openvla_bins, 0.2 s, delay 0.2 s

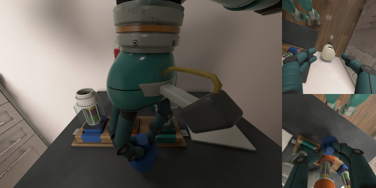R 5 81 169, -1 87 50, -84 27 -48, 14, tips 0 -16 145, 12 16 146, -12 15 146. L -344 -4 64, -1 90 43, -97 10 -22, 65, tips 0 41 145, 12 -40 147, -12 -40 147. Base. Head -22 30. Camera 258, 0 -87 -50

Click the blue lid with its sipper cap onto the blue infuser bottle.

103 104 124 128 128 128 0 128 128 128 128 128 128 128 128 128 128 128 128 128 128 128 133 128 128 128 128 128 128 128 128 128 128 128 128 128 128
